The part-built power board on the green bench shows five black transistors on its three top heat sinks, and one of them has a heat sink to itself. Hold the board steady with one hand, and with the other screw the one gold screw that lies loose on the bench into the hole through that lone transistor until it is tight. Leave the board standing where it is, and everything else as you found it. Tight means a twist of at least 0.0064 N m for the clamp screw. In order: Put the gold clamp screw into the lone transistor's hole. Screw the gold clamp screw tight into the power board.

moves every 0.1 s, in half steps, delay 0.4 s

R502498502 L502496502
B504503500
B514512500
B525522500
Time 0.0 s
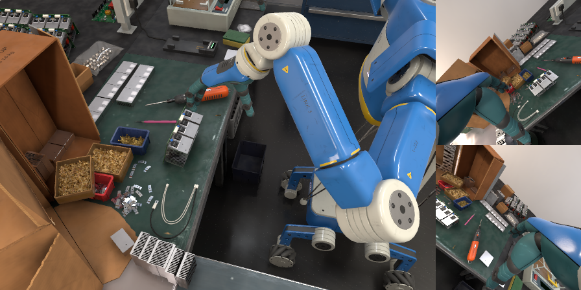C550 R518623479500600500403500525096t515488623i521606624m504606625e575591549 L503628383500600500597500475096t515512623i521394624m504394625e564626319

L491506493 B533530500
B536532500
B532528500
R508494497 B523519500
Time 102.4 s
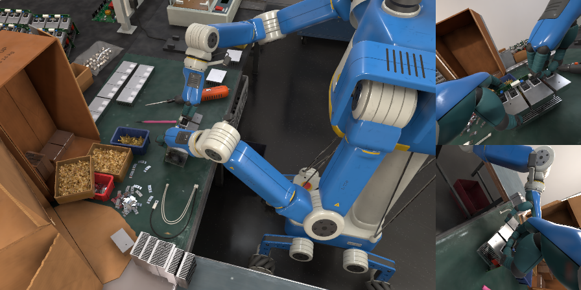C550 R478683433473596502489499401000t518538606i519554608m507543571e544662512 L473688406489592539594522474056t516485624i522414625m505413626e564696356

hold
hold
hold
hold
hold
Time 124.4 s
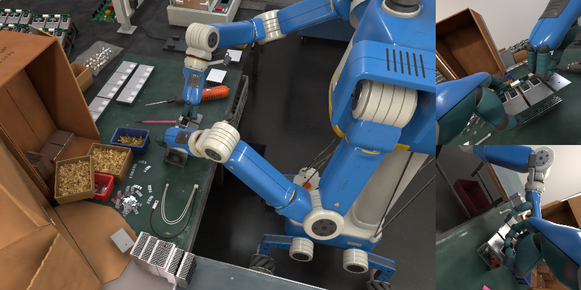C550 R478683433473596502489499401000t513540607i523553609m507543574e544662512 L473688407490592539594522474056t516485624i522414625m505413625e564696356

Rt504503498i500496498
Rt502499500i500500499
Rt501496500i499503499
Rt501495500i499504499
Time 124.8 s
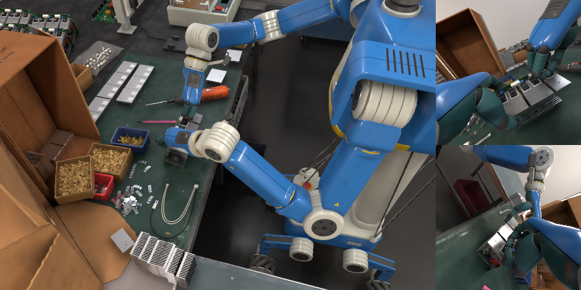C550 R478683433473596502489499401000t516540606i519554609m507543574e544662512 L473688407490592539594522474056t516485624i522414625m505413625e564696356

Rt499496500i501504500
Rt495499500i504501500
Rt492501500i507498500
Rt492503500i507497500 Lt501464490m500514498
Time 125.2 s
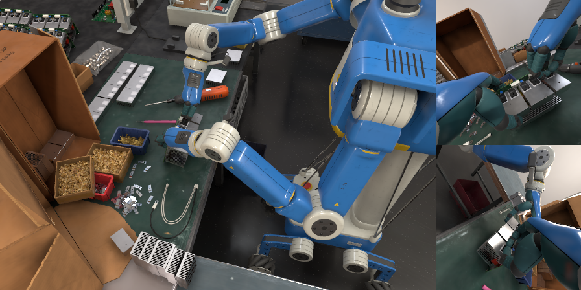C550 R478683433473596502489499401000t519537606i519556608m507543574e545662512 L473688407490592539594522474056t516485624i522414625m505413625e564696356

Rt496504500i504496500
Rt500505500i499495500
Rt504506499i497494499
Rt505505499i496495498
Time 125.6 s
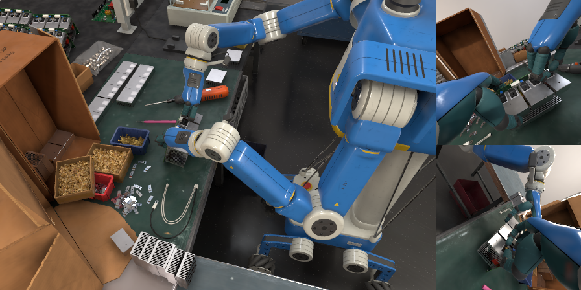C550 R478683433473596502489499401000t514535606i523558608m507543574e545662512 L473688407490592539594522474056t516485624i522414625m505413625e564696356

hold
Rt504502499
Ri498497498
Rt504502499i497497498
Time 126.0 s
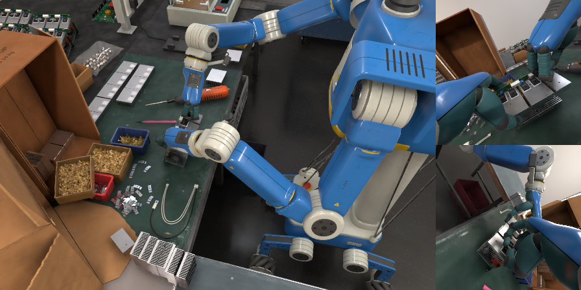C550 R478683433473596502489499401000t511541606i525552608m507543574e545662512 L473688407490592539594522474056t516485624i522414625m504413625e564696356

Rt505503498
Ri498497498
Rt504503498i498497498
hold
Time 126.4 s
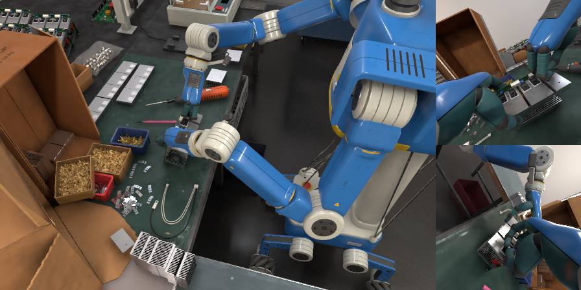C550 R478683433473596502489499401000t513540607i523553609m507543574e545662512 L473688407490592539594522474056t516485624i522414625m504413625e564696356

Rt503504498
Rt501502498i500498498
Rt501498499i500502499
Rt501496499i500505499
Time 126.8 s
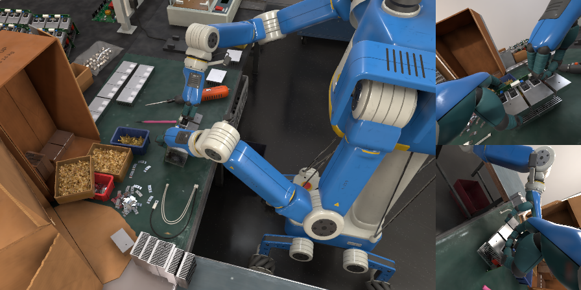C550 R478683433473596502489499401000t517539607i520554609m507543574e545662512 L473688407490592539594522474056t516485624i522414625m504413625e564696356

Rt500496500
hold
Rt499499500i501501500
Rt498499500i501500500
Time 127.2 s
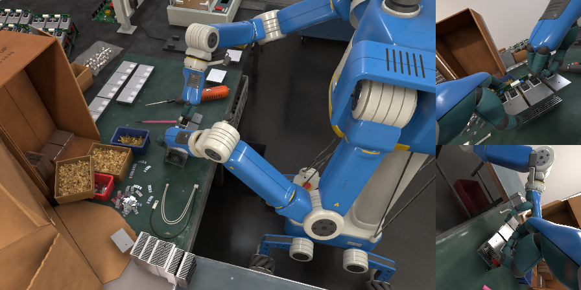C550 R478683433473596502489499401000t519539606i519555608m507543574e545662512 L473688407490592539594522474056t516485624i522414625m504413625e564696356

Rt501500500i499500500
Rt500500501i499500500
Ri499501500
Rt499499500
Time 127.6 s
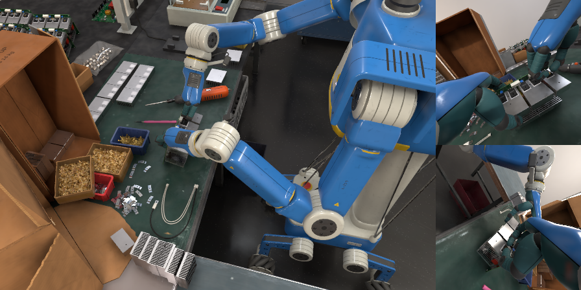C550 R478683433473596502489499401001t518535606i519559608m507543574e545662512 L473688407490592539594522474056t516485624i522414625m504413625e564696356

hold
R500498500
hold
hold
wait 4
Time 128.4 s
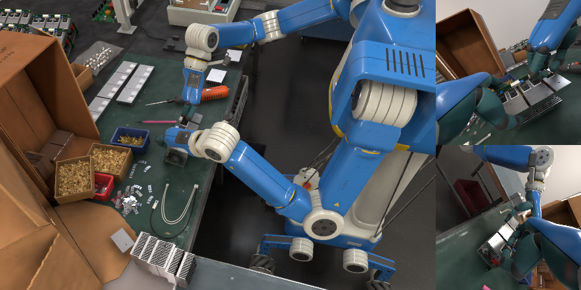C550 R478683433473596502489499401003t518534606i518560608m507543574e544662512 L473688407490592539594522474056t516485624i522414625m504413625e564696356

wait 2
Rt500505500i501495500 Lt502464490i498525497m500514499
hold
Ri500495500
Ri500495500
Rt500501500i500496500
Rt500497500i500499500
R500500502t500500499i501497498
Rt500501498m500500497
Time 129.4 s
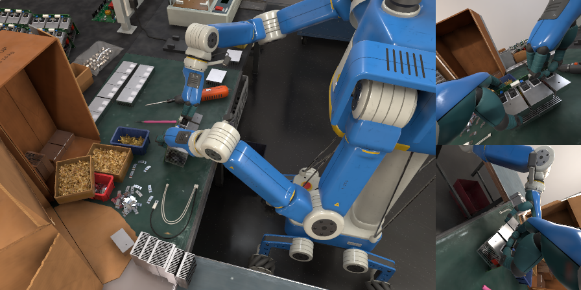C550 R478683433473596502489499401000t518538606i519555608m507543574e544662512 L473688407489592539594522474056t516485624i521414625m504413625e564696356

Rt500503499i501496498
Rt500502499m500500497
Rm500500497
Rm500500497
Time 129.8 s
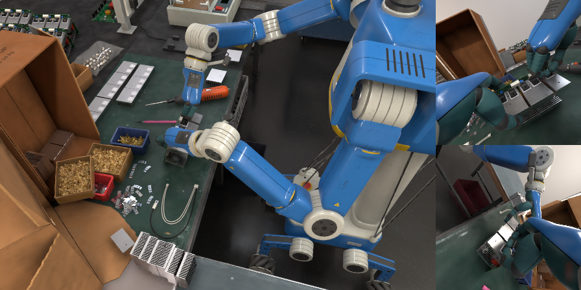C550 R478683433473596502489499401000t518537606i519554608m507543574e544662512 L473688407489592539594522473056t516485624i521414625m504413625e564696356

Rm500500497
Rm500501498
hold
hold
hold
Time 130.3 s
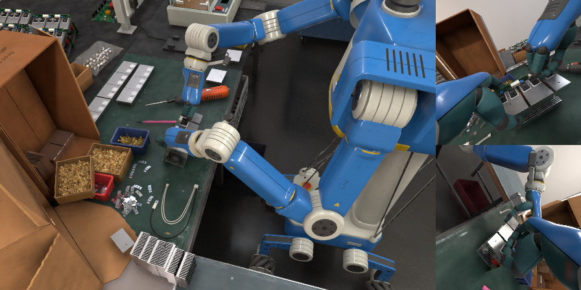C550 R478683433473596502489499401000t518538606i519553608m507543568e544662512 L473688407489591539594522473056t516485624i521414625m504413625e564696356

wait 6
Rt500501499i500499499m500500501
Rt500497500i501504500m500500502
Rt499496500i501505500m500500503
R500498502500500502500t497497500i503503500m500500503
Rt494499500i505500500m500500503
R500498500500500500500t493502500i506497500
Rt495503500m500500502
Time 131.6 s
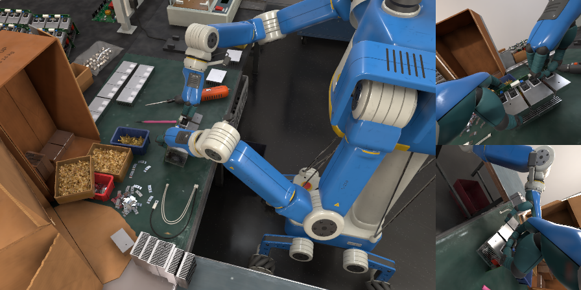C550 R478683433473596502489499401000t518537605i520556608m507544568e544662512 L473688407489592539594522473056t516485624i521414625m504413625e564696356

Rt499504500i501496500
Rt503505500i497495499
Rt505506499i496494498
Rt504504499m500500501
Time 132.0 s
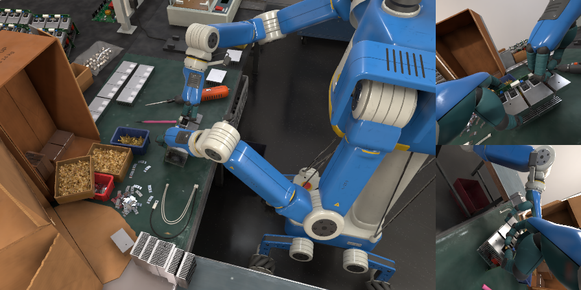C550 R478683433472596502489499401000t511536605i526556608m507544571e544662512 L473688407489592539594522473056t516485624i521414625m504413625e564696356

Rt503502499
Rt504502499i498497499
Ri497497498
Rt505502498i497497498
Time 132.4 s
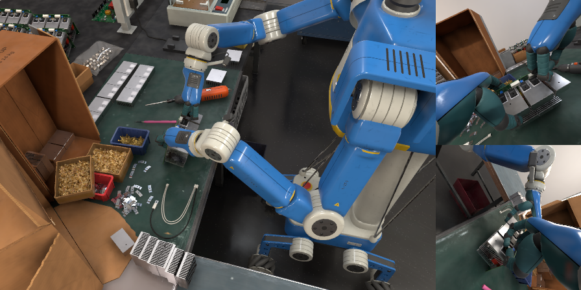C550 R478683433472596502489499401000t512540606i524552608m507544572e544662512 L473687407489592539594522473056t516485624i521414625m504413625e564696356

Ri497497498
Rt504503498
hold
Rt503504498 Lt501464490i500526496
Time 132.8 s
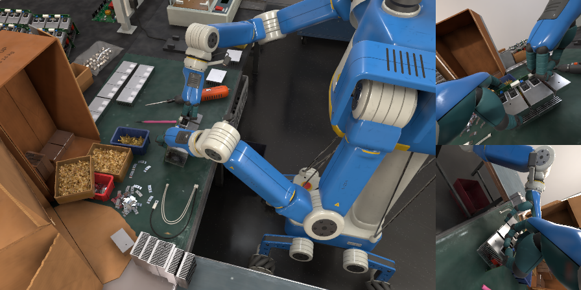C550 R478683433472596502489499401000t514539606i523553609m507544573e544662512 L473687407489592539594522473056t516485624i521414625m504413625e564696356

Rt501499499i499500499
Rt501497499i499504499
Rt501496499i499505499
Rt498497500i501503500
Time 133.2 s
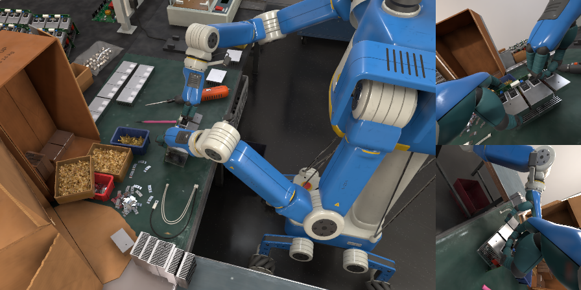C550 R478683433472596502489499401000t518538606i520553609m507544573e544662512 L473688407489592539594522474056t516485624i521414625m504413625e564696356

R502498500t494499500i504501500m500501501
Rt491501500i507498500
Rt492503500i507497500
Rt496503500i503496500
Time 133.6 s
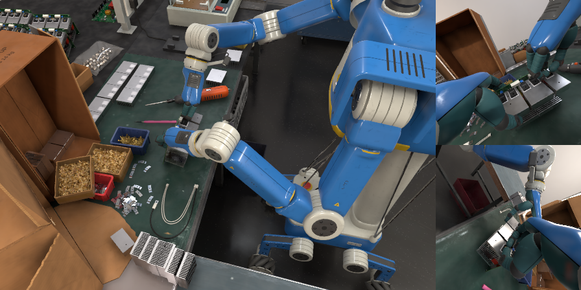C550 R478683433472596502489499401000t520536605i519557608m507544573e544662512 L473688407489592539594522474056t516485624i521414625m504413625e564696356

Rt501505500i499495500
Rt504506500i496494499
Rt505505500i496495499
hold
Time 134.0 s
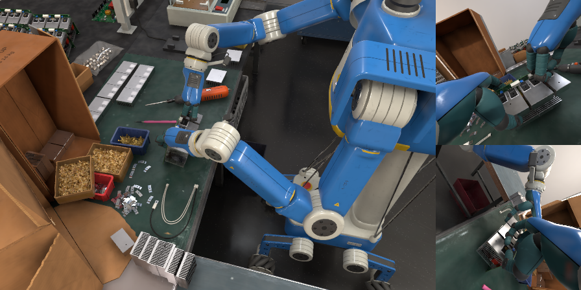C550 R478683433472596502489499401000t511536605i526556608m507545574e544662512 L473688407489592539594522474056t516485624i521414625m504413625e564696356

Ri498497498
Rt504502498
Rt505502498i498497498
Rt505502498i497497498
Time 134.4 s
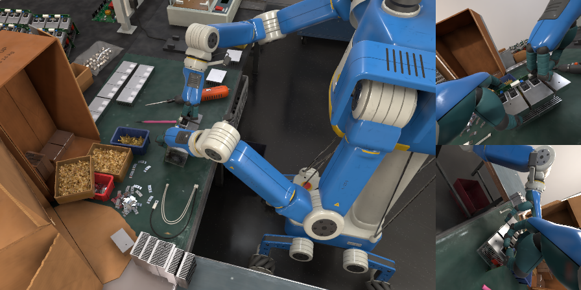C550 R478683433472596502489499401000t512541606i524552609m507545574e544662512 L473688407489592539594522474056t516485624i521414625m504413625e564696356

Rt504503498
Rt504504498
hold
hold
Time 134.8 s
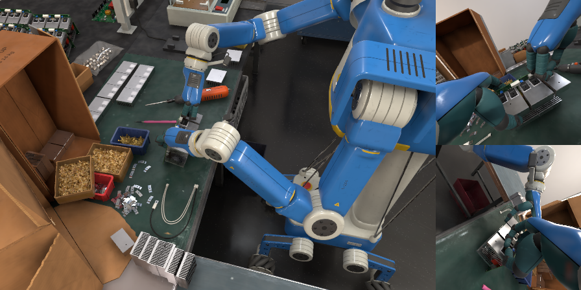C550 R478683433472596502489499401000t514539607i522553609m507545574e544662512 L473688407489592539594522474056t516485624i521414625m504413625e564696356

Rt501501498i500499498
Rt501498499i499503499
Rt501496499i499505499
hold
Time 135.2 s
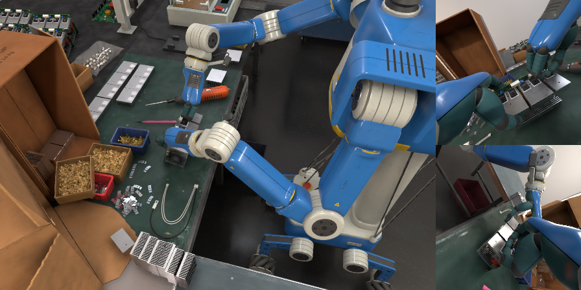C550 R478683433472596502489499401000t518538607i520553609m507545574e544662512 L473688407489592539594522474056t516485624i521414625m504413625e564696356

Rt499498500
Ri501501500
Rt498500500
Rt501500500i499500500
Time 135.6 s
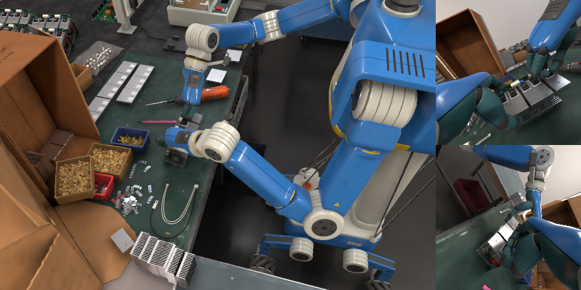C550 R478683433472596502489499401000t519537606i519556608m507545574e544662512 L473688407489592539594522474056t516485624i521414625m504413625e564696356

Rt500500501i499501500m500499500
hold
hold
hold
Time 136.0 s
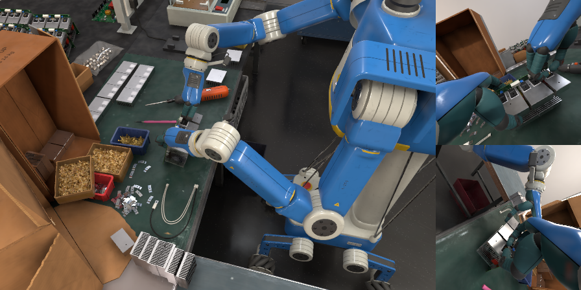C550 R478683433472596502489499401002t518535606i519559608m507545574e544662512 L473688407489592539594522474056t516485624i521414625m504413625e564696356

hold
R502500502
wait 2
R500498500t499501500i500499500
Rt499505500i500495500
hold
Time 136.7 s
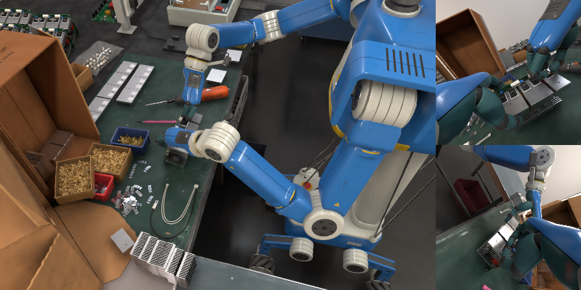C550 R478683433472596502489499401002t518535606i518559608m507544574e545662512 L473688407489592539594522474056t516485624i521414625m504413625e564696356

Rt500503500i501495500
Ri501495500
Rt500498499i500499499
Rt500501498i500498498m499499499
Rm500500497
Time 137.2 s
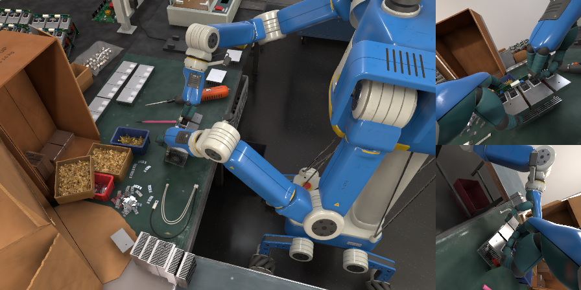C550 R478683433472596502489499401000t517539607i519555608m507544574e545662512 L473688407489592539594522474056t516485624i521414625m504413625e564696356

Rt501502499i501497498m500500497
Rm500500497
Rm500500497
Rm500500497
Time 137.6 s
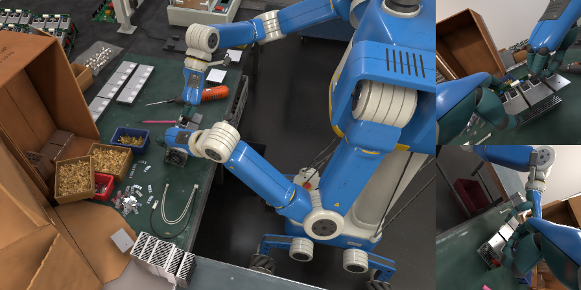C550 R478683433472596502489499401000t517538606i519554608m506544574e545662512 L473688407489592539594522474056t516485624i521414625m504413625e564696356

Rm500500497
Rm500500497
hold
hold
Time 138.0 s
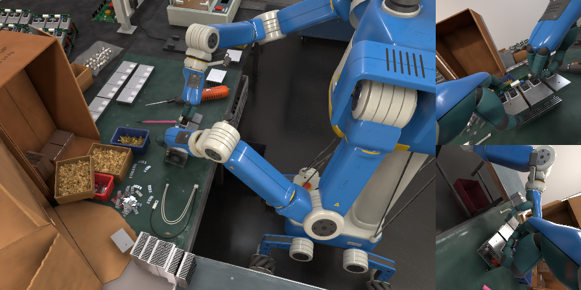C550 R478683433472596502489499401000t518538606i519554608m506544569e545662512 L473688407489592539594522474056t516485624i521414625m504413625e564696356

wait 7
Rt500503499i500498499m500500501
Rt500498500i500503500m500500502
Rt500496500i501505500m500500503
Rt498496500i503504500m500500503
Rt494499500i505501500
Rt492502500i507497500m500500502
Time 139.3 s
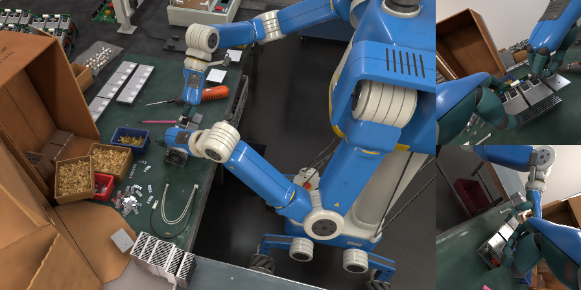C550 R478683433472596502489499401000t518538606i519554608m507544566e545662512 L473688407489592539594522474056t516485624i521414625m504413625e564696356

Rt493503500m500500502
Rt497504500i501496500
Rt502505499i498495499m500500501
Rt505506499i496494498m500500501
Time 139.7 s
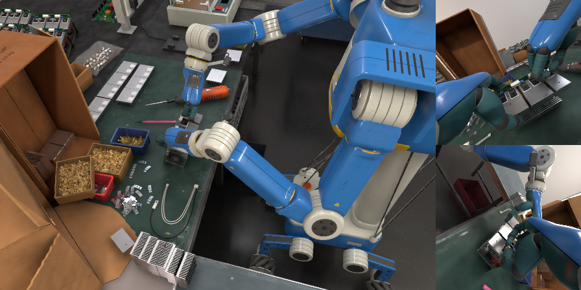C550 R478683433472596502489499401001t515535606i522558608m507544570e545662512 L473688407489592539594522474056t516485624i521414625m504413625e564696356

Rt505504500
Rt504502500
Rm500500501 Lt500464490i499525497m500514498
Rt504502499i497497499
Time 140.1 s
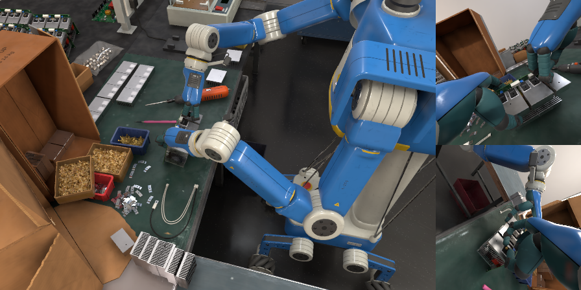C550 R478683433472596502489499401000t510540605i526553608m506544572e545662512 L473688407489592539594522474056t516485624i521414625m504413625e564696356

Rt505502498i497498498
Rt506502498i497497498
Ri497497498
Rt504503498
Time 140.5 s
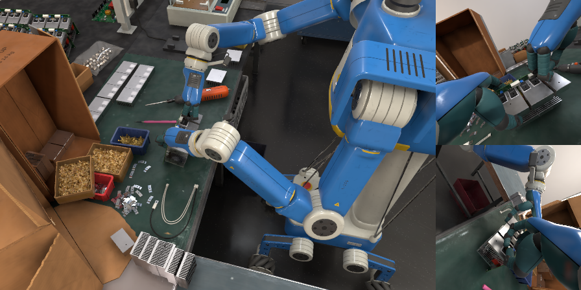C550 R478683433472596502489499401000t512541606i524552608m506544572e545662512 L473688407489592539594522474056t516485624i521414625m504413625e564696356

hold
Rt502500499i500500499
Rt501497499i499503499
Rt501496499i499505499
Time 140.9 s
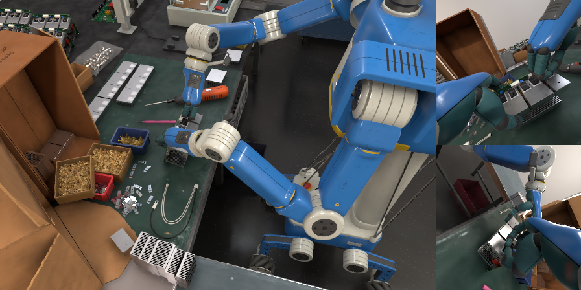C550 R478683433472596502489499401000t516539606i521553609m506544573e545662512 L473688407489592539594522474056t515485624i521414625m504413625e564696356

Rt499497500i500504500
Rt495499500i504502500
Rt491501500i507498500
Rt491503500i507496500
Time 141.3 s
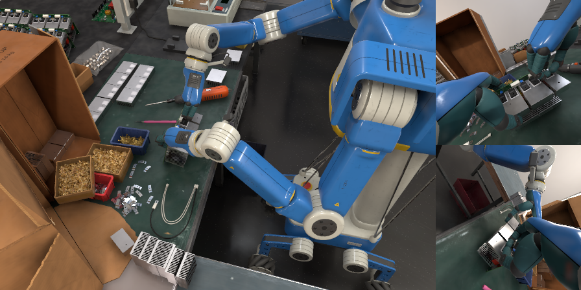C550 R478683433472596502489499401000t519538606i519555608m507544573e545662512 L473688407489592539594522474056t515485624i521414625m504413625e564696356

Rt495504500i504496500
Rt500505500i500495500
Rt504505500i497494499
Rt505505499i496494498
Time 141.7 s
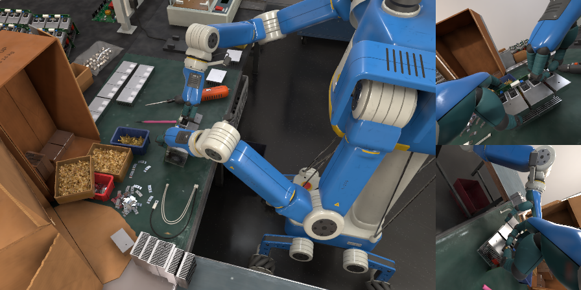C550 R478683433472596502489499401000t514536605i523558608m507544573e545662512 L473688407489592539594522474056t515485624i521414625m504413625e564696356

Rt504503499i497497498
Rt504502499
Ri498498498
Rt505502498i498498498
